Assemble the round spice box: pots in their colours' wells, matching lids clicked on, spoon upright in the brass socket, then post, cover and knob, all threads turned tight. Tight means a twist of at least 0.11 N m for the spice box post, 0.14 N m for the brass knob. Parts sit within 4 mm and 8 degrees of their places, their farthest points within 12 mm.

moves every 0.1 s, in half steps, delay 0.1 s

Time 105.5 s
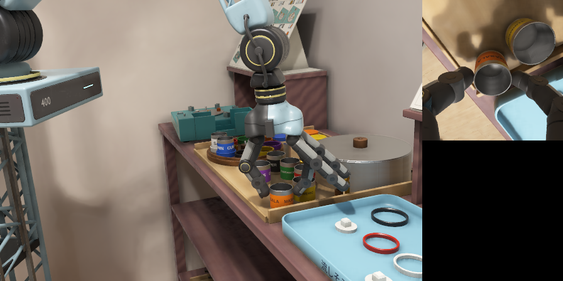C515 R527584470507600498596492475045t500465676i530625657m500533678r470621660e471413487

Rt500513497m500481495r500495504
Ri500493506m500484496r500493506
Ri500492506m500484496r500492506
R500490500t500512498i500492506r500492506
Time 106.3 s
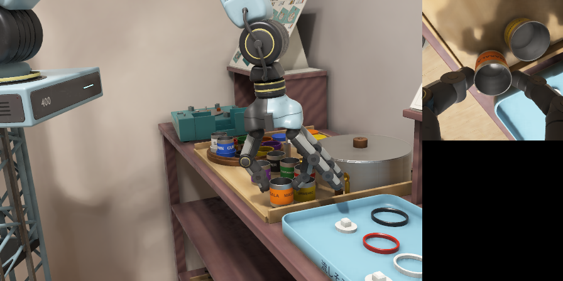C515 R527581470507600498596492474040t500467676i530611668m500531678r470609670e468410489

R501424567499522502500i500496502
R502438591499528502500
R504452602499530502500
R504466606502532501500i500497502
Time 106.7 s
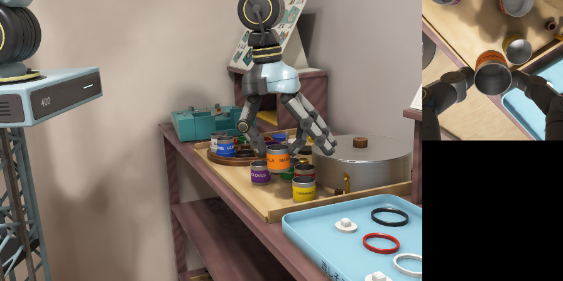C515 R528565483507600497592492461040t500467676i530603673m500531678r470608670e460400502

R504474609502534501500i500496502
R504484614500534500500
R506488615500534500500i500499500
R504492614500534500500i500499500
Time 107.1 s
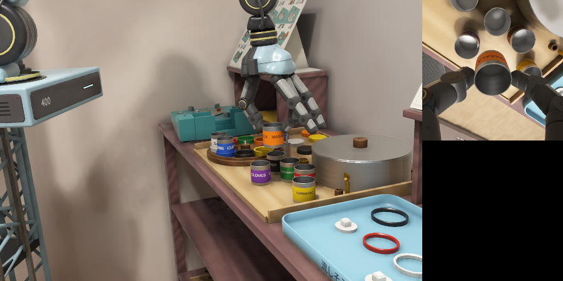C515 R528559502506600496582493443040t500467676i530600675m500531678r470608671e455398520

R503496611500534500500i500498501
R504502614500534500500
R504506614500534500500i500497501
R505508612500534500500
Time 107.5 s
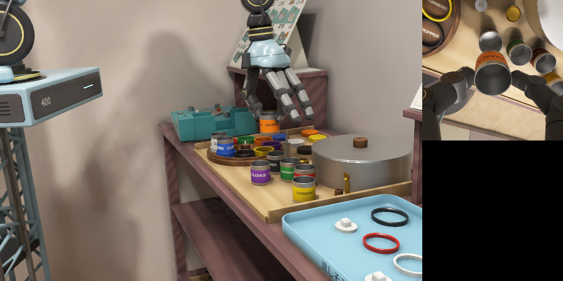C515 R529558528505600495563493422040t500467676i530597676m500531678r470608671e453399537

R503510611502534501500
R505514612502534501500
R503520611500534500500
R503524611500534500500
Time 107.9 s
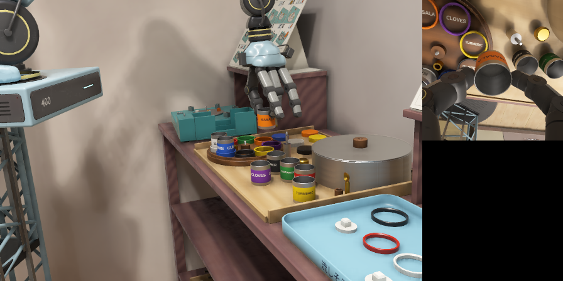C515 R530560551503600494542494409040t500467676i530595676m500531678r470608671e451404553

R504528609500534500500
R504534599501532498500
R503542589501528498500
R503540563501518498500
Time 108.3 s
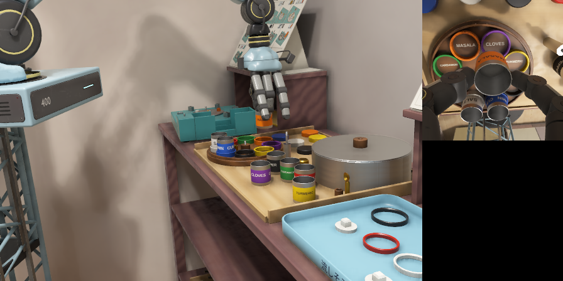C515 R530565571501600493521493403040t500467676i530595676m500531678r470608671e450413569

R502534534500510500500
R500520512
R499508502
hold
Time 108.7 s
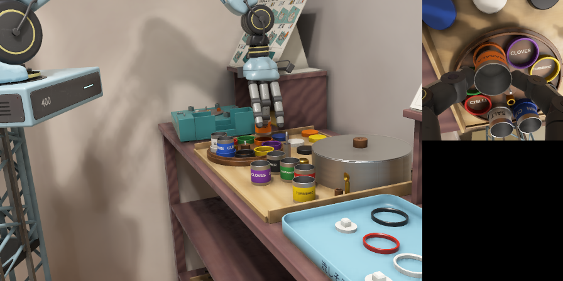C515 R530573583500600493509493401040t500467676i530595676m500531678r470608671e451420576

hold
hold
R498510499501500498500
R498522499
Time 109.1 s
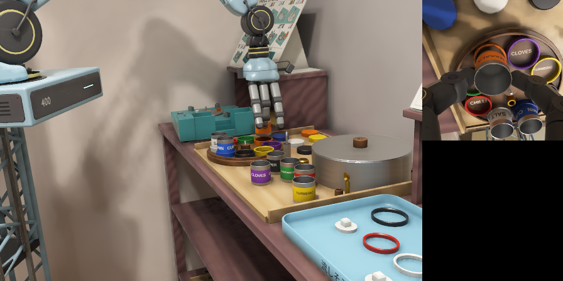C515 R530573583501600493510493401040t500467676i530595676m500531678r470608671e452420576

R498528499
R500524500
R500518500
R500512500
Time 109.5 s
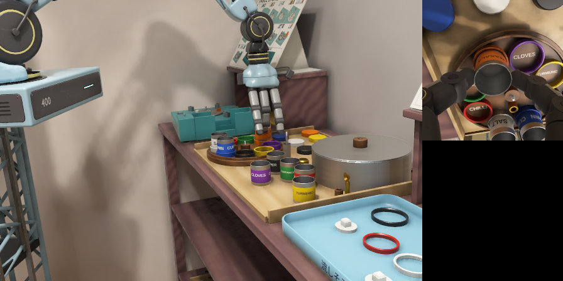C515 R530578583501600494509493401040t500467676i530595676m500531678r470608671e454422577

hold
hold
hold
R498500499
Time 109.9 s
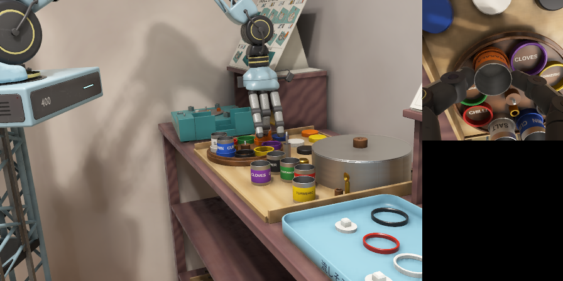C515 R530580583501600494509493401040t500467676i530595676m500531678r470608671e454423577

R498500499500502500500t500508498m500487497
R500502500t500503499m500496499
R500504500t500499500m500501500
hold
Rt500499500
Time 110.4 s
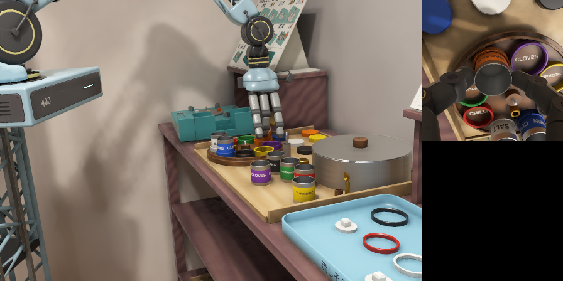C515 R530580583501600494509493401044t500466676i530595676m500533678r470608671e455424577

Rt500499500m500501500
Rt500497500m500503500
Rt500493500i500510495m500506500r500506496
Ri500517491r500509494
R500496500t500496500i500517490m500503500r500512491
R500484500i500516489r500510492
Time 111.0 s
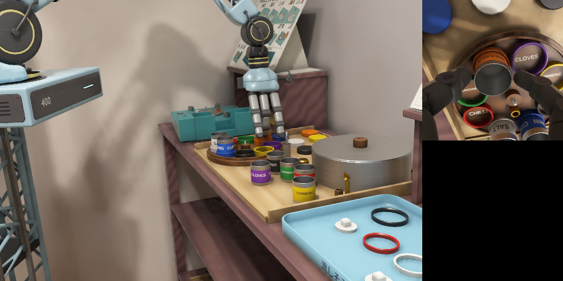C515 R530580583501600494509493401054t500460676i530606670m500538678r470613667e455424577

R502468494i500514489r500509492
R503452473500506500500i500511491r500505495
R504442448500512500500t500498500i500507494m500502500r500505496
R510444421500520500500i500504497
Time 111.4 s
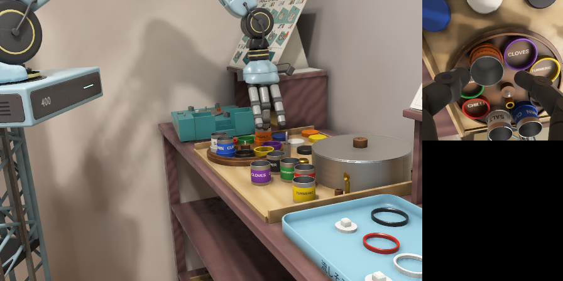C515 R530575581501600494507493400055t500460676i530621660m500538678r470620661e452420575

R511454403500524500500t500498500m500502500r500505496
R513466390499528502500r500505496
R513474385499528502500r500503497
R513482383499528502500r500501499
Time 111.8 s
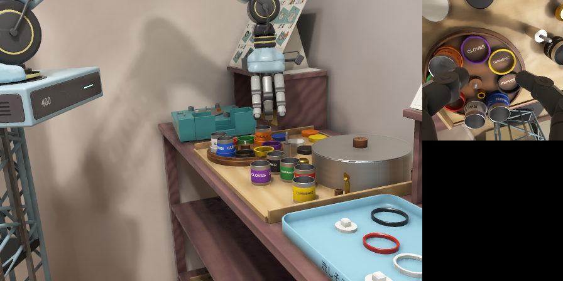C515 R533564560500600494489494401058t500458676i530625657m500540678r470624658e452413567

R513490385500528500500r500501499
R513498385500528500500r500503497
R512506384500528500500r500503497
R513518385499528502500
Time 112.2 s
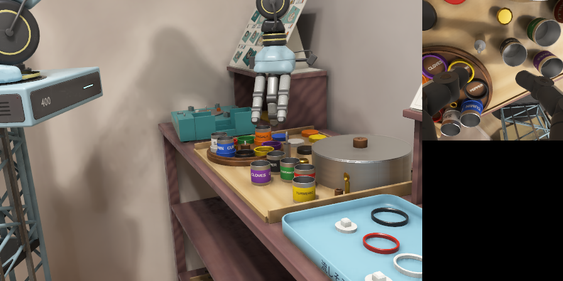C515 R535563539499600494471494404059t500458676i530625657m500540678r470623659e457411557

R513530390499528502500
R510548409498522499500
R506558430498516499500
R503552462500510500500
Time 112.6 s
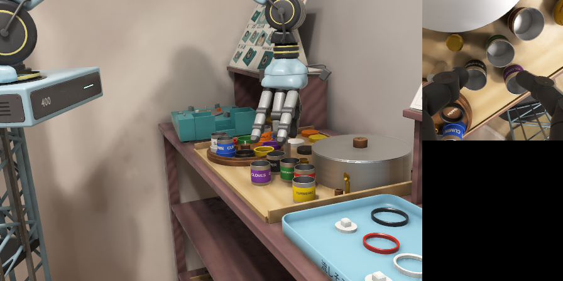C515 R538570516497600494453494412059t500458676i530625657m500540678r470623659e466415549

R503538483
R499518497
R499506502
hold
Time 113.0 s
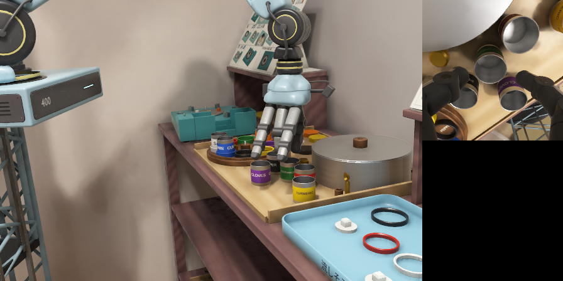C515 R539577512496600495450494414059t500458676i530625657m500540678r470623659e472420546

hold
R500514500498500499500
R500528500
R500534500
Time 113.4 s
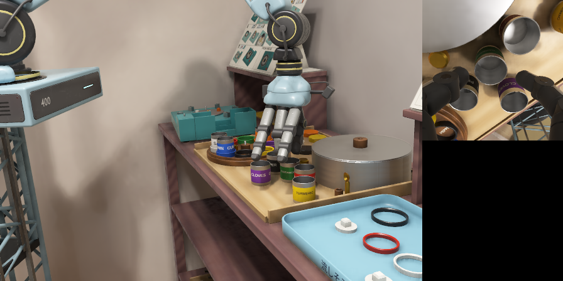C515 R539579512497600494450493414059t500458676i530625657m500540678r470623659e472421547

R498528499t500502500m500499500r500502498
R498518499t500505500m500495500
R500510500t500509500m500492500
Rt500511500m500489500
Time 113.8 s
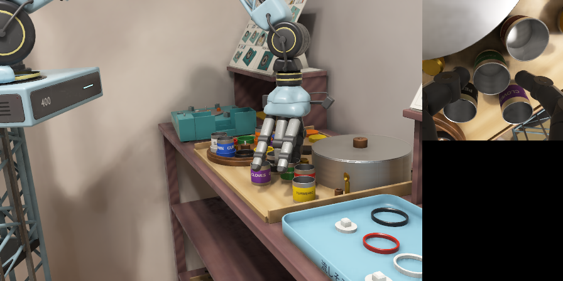C515 R539584512497600494450493414054t500460676i530625657m500538678r470622660e475424547

Rt500502500m500498500
Rt500505499i500496503m500492498r500501499
Rt500509498i500493506m500486496r500497502
Rt500512497i500493506m500482495r500493505
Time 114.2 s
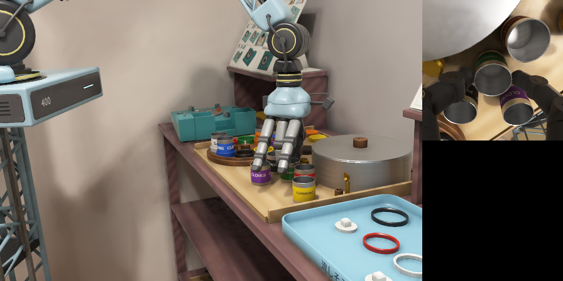C515 R539584512497600494450493414043t500465676i530623659m500532678r470621660e476425547

Ri500492506m500484496r500492506
R500498500t500513497i500492506m500483496r500495504
R500486500i500492506r500498501
R499472502t500512497i500492505
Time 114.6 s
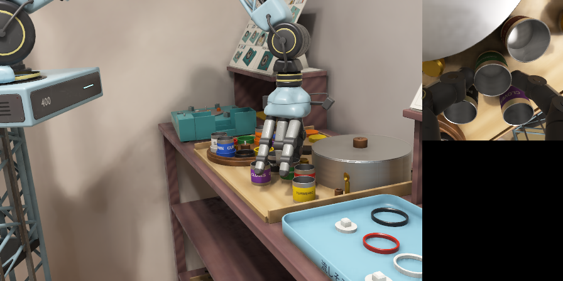C515 R539584512497600494450493414041t500467676i530614666m500531678r470609670e476424547

R497448508500498500500i500492505m500482495r500499500
R494430520500496500500i500492505r500502499
R486426548500490500500i500492505
R479434574500484500500i500492504
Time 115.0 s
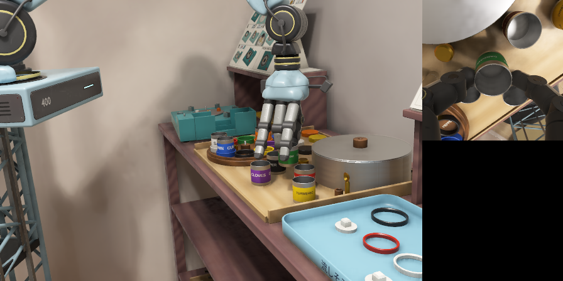C515 R538575514497600494451493413041t500467676i530605671m500531678r470603673e470419548

R476450594500478500500
R474462602499476502500
R472472605499476502500i500496501
R472478608500476500500
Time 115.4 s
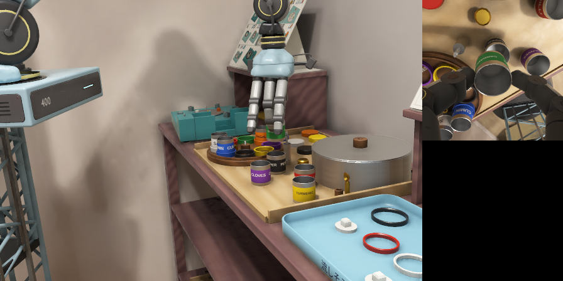C515 R533563534498600493466493406041t500467676i530597675m500531678r470607671e458410555

R472486608502476501500
R472490608502476501500
R471496609502474501500
R470500611500474500500e464502546
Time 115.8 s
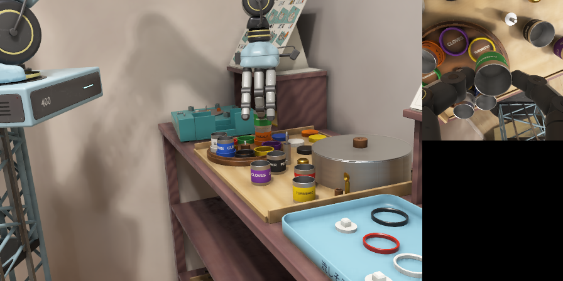C515 R527560556500600493482493402041t500467676i530594676m500531678r470607671e448407562

R470504607500476500500
R470510607500476500500
R474516597502478501500
R476520587502480501500
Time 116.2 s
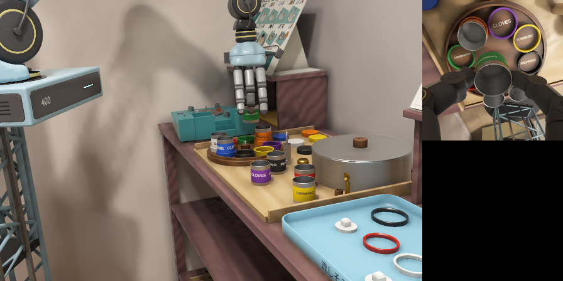C515 R521562578501600493500493400041t500467676i530594676m500531678r470607671e442408571

R484522559502486501500
R490522534500492500500
R498512511
hold
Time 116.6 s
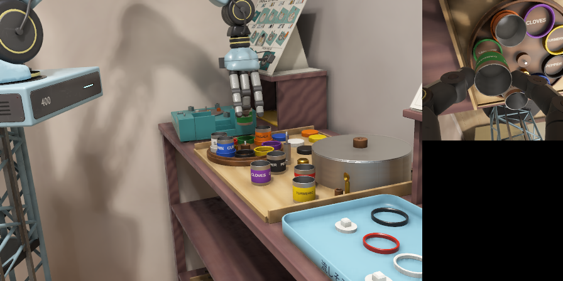C515 R518566589501600493509493401041t500467676i530594676m500531678r470607671e440412577

hold
hold
R502514501501500498500
R501530503
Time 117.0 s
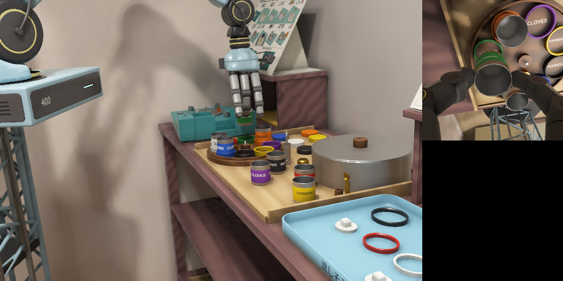C515 R518566589501600493509493401041t500467676i530594676m500531678r470607671e440412577

R499544502
R500548500
R501542498
R501534498
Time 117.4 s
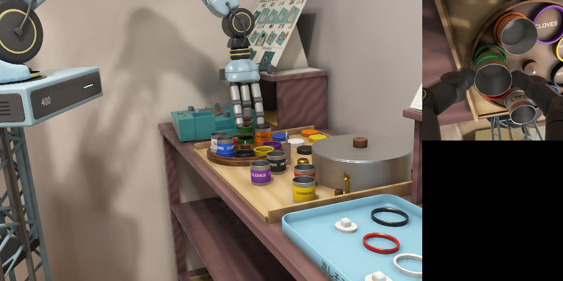C515 R518575590501600493509493401041t500467676i530594676m500531678r470607671e444416579

R500524500
R497516501
hold
hold
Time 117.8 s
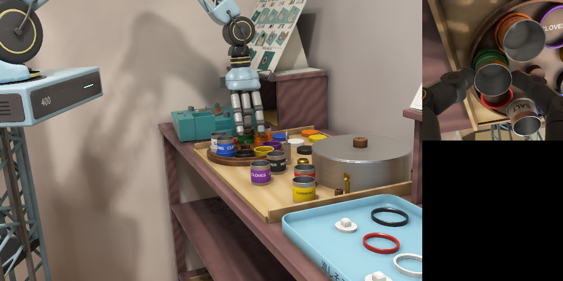C515 R518580590502600493509493401041t500467676i530594676m500531678r470607671e447420581

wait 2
R501502498t500509498m500486497
R500504500t500503499m500495499
Rt500499500m500501500r500501500
R500500500
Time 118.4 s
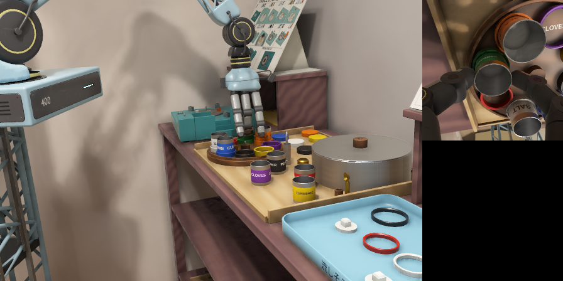C515 R518580590502600493509493401041t500467676i530594676m500532678r470607671e447420581

Rt500499500
Rt500499500m500500499r500501500
Rt500496500i500502499m500502500r500500501
Rt500493500i500511495m500506500r500506496
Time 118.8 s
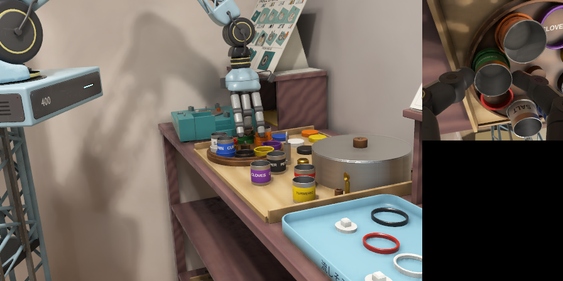C515 R518580590502600493509493401045t500465676i530594676m500533678r470607670e447420581

R500496500t500494500i500520489r500511492
R501484498t500497500m500503500r500507495
R503470492i500516490r500512490
R505452473i500512491r500509492
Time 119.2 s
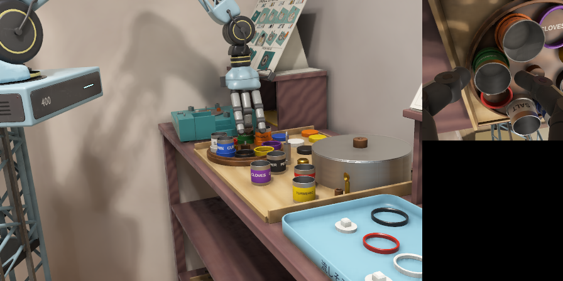C515 R518578589502600493509493401055t500460676i530612667m500538678r470616665e446419580

R513444449500498500500t500497500i500510492m500502500r500508493
R523448422r500508493
R528462404500496500500r500505496
R530476396r500505496
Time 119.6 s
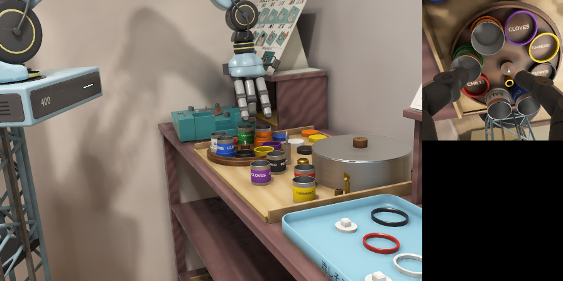C515 R521568578502600494510493401058t500458676i530623658m500539678r470622659e445412573

R530484393499498502500i500501499r500501498
R530492393499498502500
R531498394500496500500r500502498
R531502392
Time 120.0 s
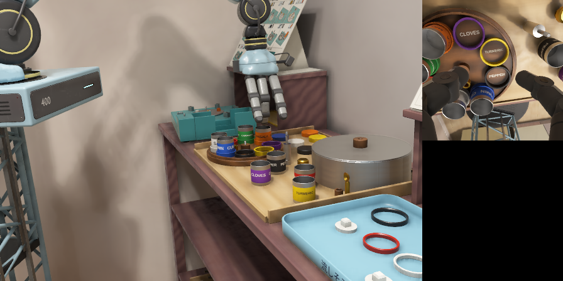C515 R528566556502600494512493401059t500457676i530624657m500540678r470621661e451409562

R531504392500498500500r500505496
R530508393499498502500r500504496
R530510393r500502498
R530514393498498499500
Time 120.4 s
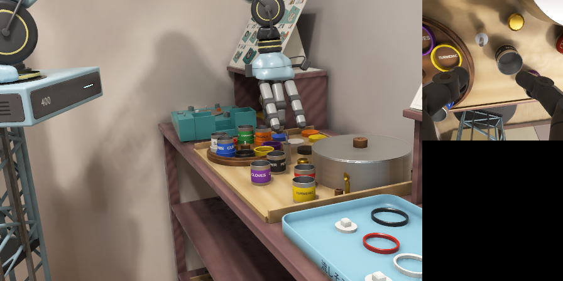C515 R534567534501600494514494401059t500457676i530624657m500540678r470624657e459409550

R530516396498496499500
R530520396500496500500
R529524398
R528528404500498500500
